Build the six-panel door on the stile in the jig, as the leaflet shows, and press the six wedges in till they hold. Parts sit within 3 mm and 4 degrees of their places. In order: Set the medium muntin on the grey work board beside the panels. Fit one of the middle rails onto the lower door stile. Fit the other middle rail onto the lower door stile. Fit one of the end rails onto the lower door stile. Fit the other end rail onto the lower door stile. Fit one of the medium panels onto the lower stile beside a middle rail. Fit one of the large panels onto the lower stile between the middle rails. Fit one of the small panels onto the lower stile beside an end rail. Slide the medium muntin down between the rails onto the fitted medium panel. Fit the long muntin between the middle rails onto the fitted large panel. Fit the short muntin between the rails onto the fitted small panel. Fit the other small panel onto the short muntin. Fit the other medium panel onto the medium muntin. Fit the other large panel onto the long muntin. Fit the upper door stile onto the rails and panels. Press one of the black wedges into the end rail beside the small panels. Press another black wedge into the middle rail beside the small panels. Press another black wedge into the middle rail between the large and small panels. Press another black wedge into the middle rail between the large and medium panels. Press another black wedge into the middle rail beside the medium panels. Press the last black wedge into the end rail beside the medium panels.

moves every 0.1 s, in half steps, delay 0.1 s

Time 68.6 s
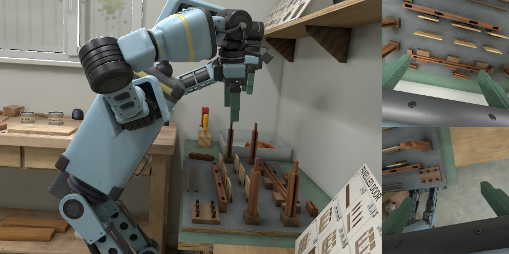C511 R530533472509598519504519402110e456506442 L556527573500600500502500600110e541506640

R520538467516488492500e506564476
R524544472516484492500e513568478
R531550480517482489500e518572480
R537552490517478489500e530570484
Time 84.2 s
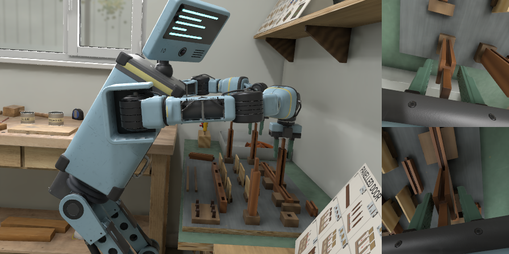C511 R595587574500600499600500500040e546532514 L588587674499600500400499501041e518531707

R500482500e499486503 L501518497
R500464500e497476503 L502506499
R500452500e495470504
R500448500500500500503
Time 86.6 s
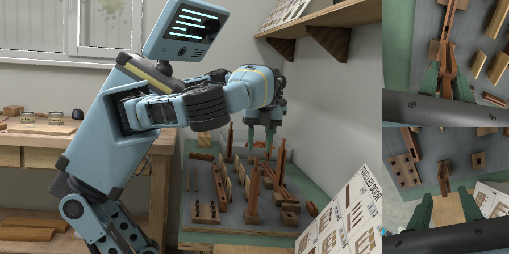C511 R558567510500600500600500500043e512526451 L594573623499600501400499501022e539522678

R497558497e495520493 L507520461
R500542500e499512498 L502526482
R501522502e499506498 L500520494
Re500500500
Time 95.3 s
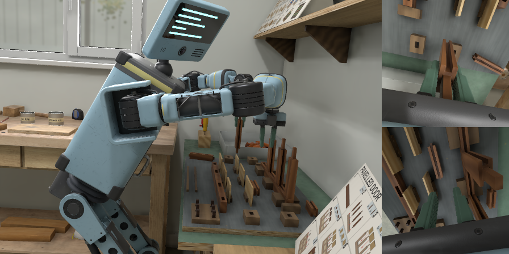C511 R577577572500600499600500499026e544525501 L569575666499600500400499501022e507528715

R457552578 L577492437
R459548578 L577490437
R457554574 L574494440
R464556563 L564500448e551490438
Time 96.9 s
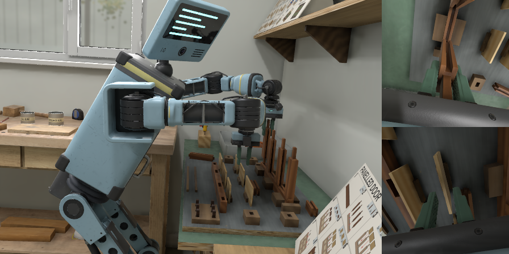C511 R563602598500600500600500499026e547538523 L595580644499600501400499501022e534526689

L500524500
L500526500
L500524500
hold
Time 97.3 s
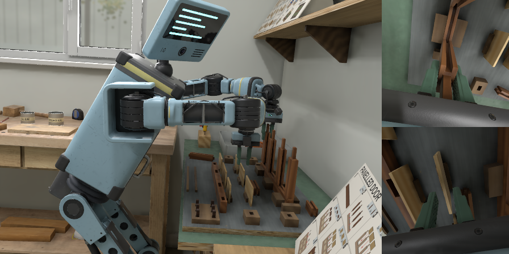C511 R563602598500600500600500499026e547538523 L595586644499600501400499501022e534528689

L500504500
hold
hold
R500510500e500498500 L500502500500500500518
R498520501
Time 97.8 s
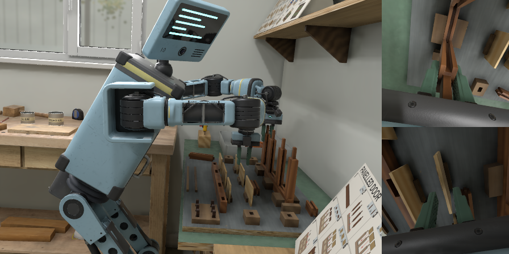C511 R563602598500600500600500499026e547538523 L595587644499600501400499501022e534529690

R498524501
R500520500500500500474
R500514500
L500496500
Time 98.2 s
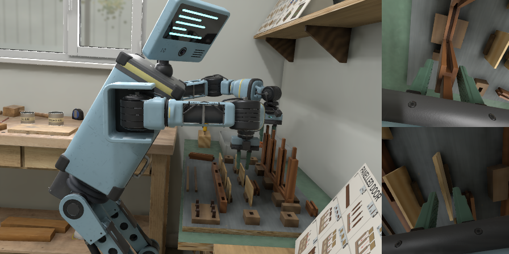C511 R563607598500600499600500499018e547540523 L595587644499600501400499501040e534529690

R500502500 L500482500
L500466500
L499454498
L500446500e496470495
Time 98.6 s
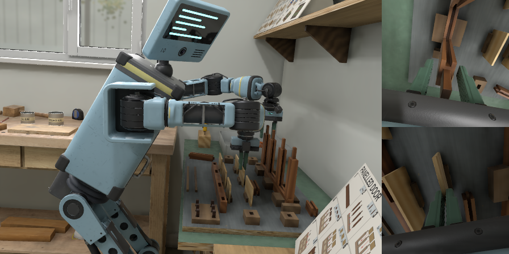C511 R563607598500600500600500499005e547540523 L595582644499600501400499501040e534528689

L500444500
R500498500 L500442500
R500484500 L494438500
R500464500 L485436499
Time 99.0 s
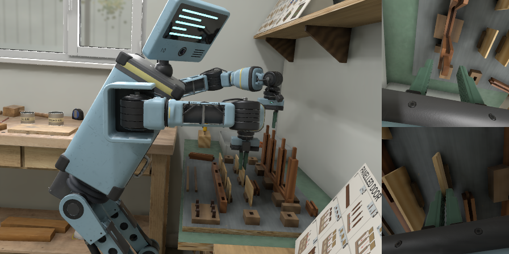C511 R563607598500600499600500499005e547540523 L595569644499600501400499501040e533522688

R501442497 L468456499
R506428493 L451488501
R515418484e496452482 L443522502
R523414470500500500500e494446472 L445544502
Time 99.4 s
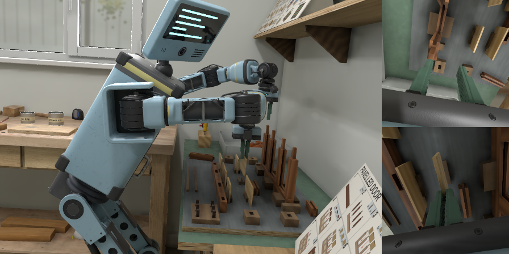C511 R564593597500600500600500499005e547535522 L587562644500600501400500501040e530518691

R531416458 L463548499500500500500
R539426449 L485540499
R545432443 L497522499
R548440439
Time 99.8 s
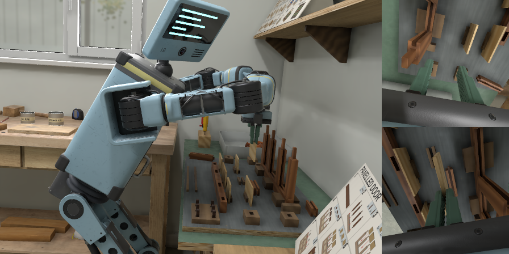C511 R571576587500600500600500499005e545525515 L580572644500600501400500501040e526522698

R549440439
R548440439
R547438437e488470475
R549438437
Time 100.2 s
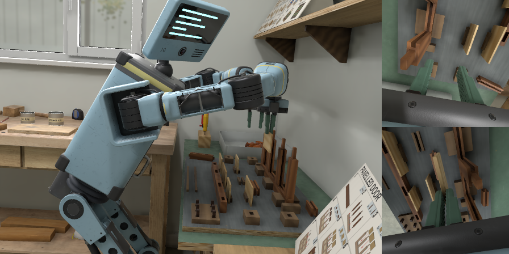C511 R582562573500600500600500499005e544520508 L580572644500600501400500501040e526523698

R548442439
R545446444
R537460452
R527478464
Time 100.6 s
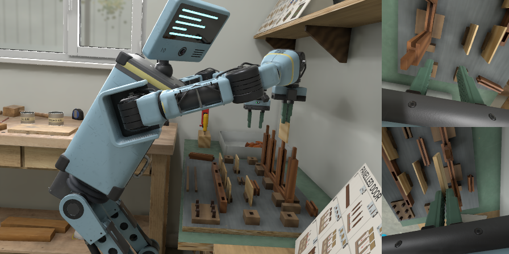C511 R592550560500600500600500499005e542515505 L580572644500600501400500501040e526523698

R518502478
R509518490
R503516497
hold
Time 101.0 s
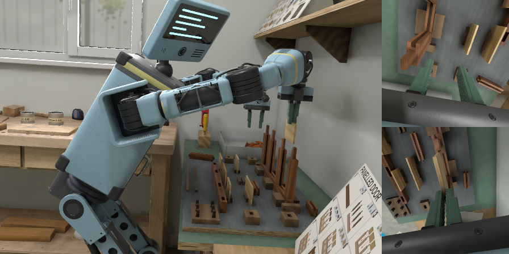C511 R595551556500600499600500499005e541515504 L580572644500600501400500501040e526523698

R500500500
hold
R500504500
R500514500
R500528500
R500542500e501516487
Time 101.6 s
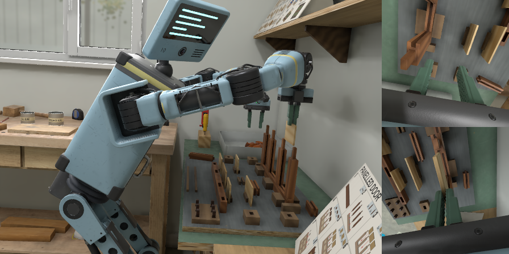C511 R595552556500600499600500499005e542516503 L580572644500600501400500501040e526523698

R500552500e504518488
R500544500
R500532500
R500534500
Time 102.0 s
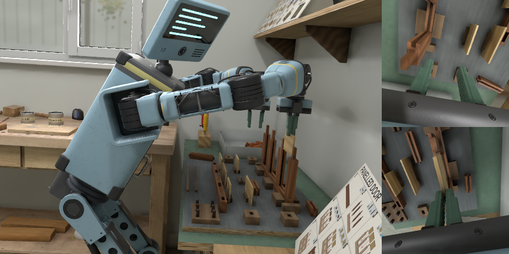C511 R595562556500600499600500499005e542520501 L580572644500600501400500501040e526523698

R500544500
R500560500
R500576500e505536490
R500582500e502534489
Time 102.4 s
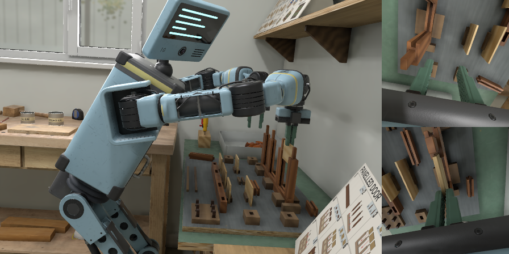C511 R595572556500600499600500499005e543526499 L580572644500600501400500501040e526523698

R500578500
R500574500
R500570500
R500552500
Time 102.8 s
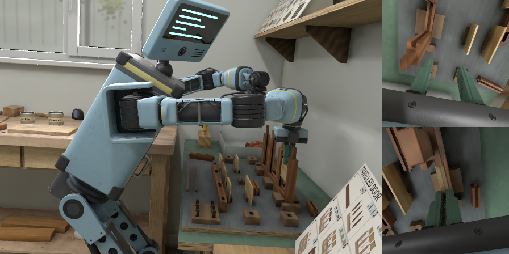C511 R595589556500600499600500499005e544534498 L580572644500600501400500501040e526523698

R500534500
R500522500
R500518500
R500512500
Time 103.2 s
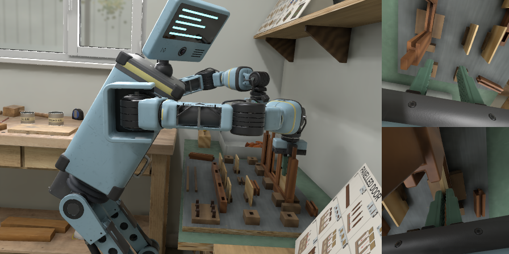C511 R595598556500600499600500499005e545539497 L580572644500600501400500501040e526523698

hold
hold
L499488496500500500486
L494476489
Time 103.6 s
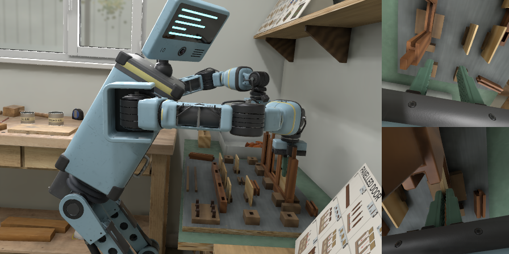C511 R595599556500600500600500499005e544539497 L580572644500600501400500501039e526523698

L484486476e502486493
L473506461e503490492
L460524445e507498491
L452536435
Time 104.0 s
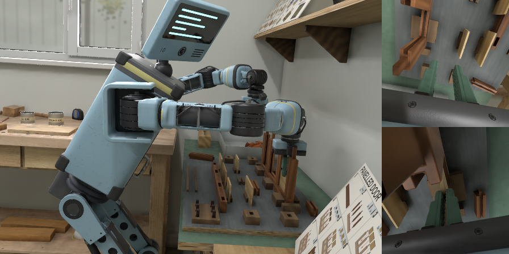C511 R595599556501600500600499499005e544539497 L575570637500600501400500501026e526520696

L450542429
L450540429
L449540427
L449542427
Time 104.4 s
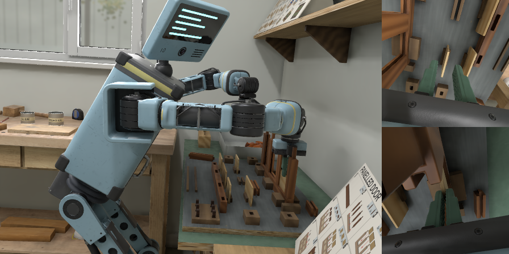C511 R595599556501600500600499499005e545539497 L564579622500600501400500501026e531522692

L447542428e529502457
L447542428e530502450
L450540429e531504446
L451542433
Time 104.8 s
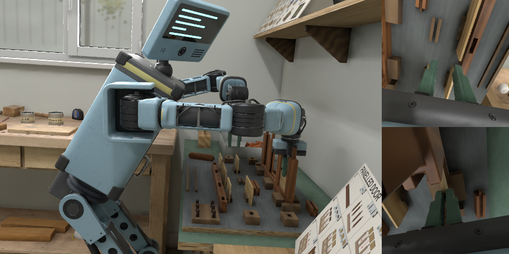C511 R595599556501600500600499499005e545539497 L552588606500600501400500501026e537523682

L460548445
L472552459
L485546478
L496536495
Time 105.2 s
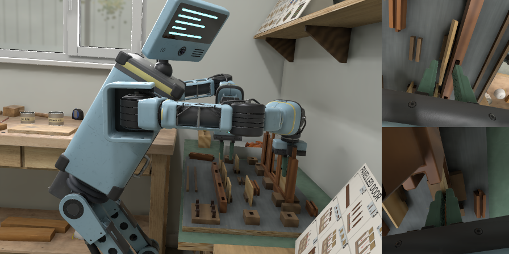C511 R595599556501600500600499499005e544539497 L544599595500600501400500501026e543527670

L501522502
L502508499
hold
hold
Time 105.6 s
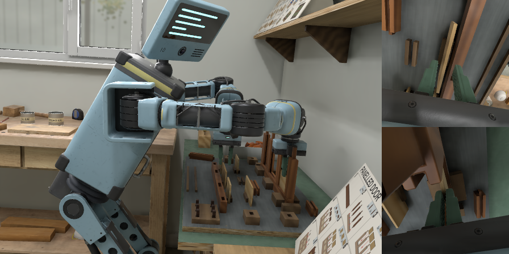C511 R595599556501600500600499499005e544539497 L543602595500600501400500501026e544530669

R500510500500500500519 L503510501
L503520501
L501522502
R500498500 L500520500498500501474
